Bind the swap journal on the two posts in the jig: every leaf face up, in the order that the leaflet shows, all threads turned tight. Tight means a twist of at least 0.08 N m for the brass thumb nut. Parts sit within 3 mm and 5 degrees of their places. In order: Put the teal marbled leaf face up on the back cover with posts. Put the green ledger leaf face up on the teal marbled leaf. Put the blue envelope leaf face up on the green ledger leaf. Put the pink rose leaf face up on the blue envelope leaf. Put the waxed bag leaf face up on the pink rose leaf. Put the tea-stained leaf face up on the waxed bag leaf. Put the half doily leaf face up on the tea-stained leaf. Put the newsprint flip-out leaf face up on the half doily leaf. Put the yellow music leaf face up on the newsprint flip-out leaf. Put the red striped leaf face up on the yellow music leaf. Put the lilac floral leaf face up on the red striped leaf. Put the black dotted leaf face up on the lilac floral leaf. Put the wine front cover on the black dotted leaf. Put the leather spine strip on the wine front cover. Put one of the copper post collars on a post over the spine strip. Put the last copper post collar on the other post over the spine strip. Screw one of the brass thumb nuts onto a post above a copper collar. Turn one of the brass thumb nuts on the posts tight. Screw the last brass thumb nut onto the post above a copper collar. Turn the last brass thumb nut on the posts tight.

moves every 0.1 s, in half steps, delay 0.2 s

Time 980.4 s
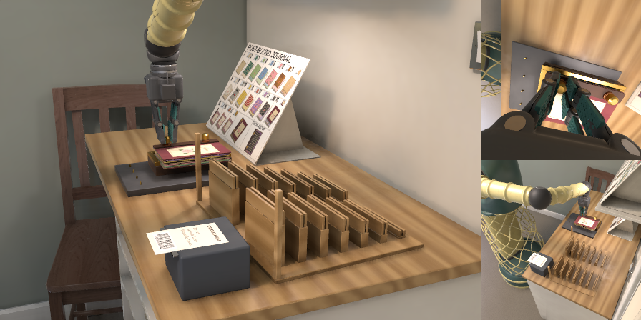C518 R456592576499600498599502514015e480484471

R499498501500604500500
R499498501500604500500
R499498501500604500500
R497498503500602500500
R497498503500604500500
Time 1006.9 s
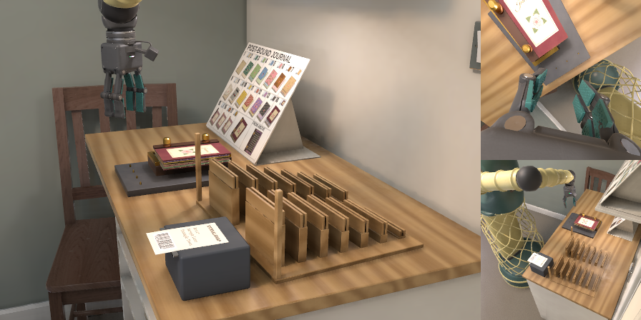C518 R436571559498600499450499413060e477455462

hold
hold
hold
hold
hold
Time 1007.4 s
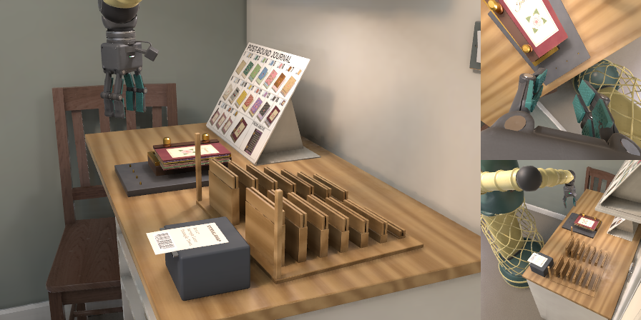C518 R436571559498600499450499413060e477455462

done
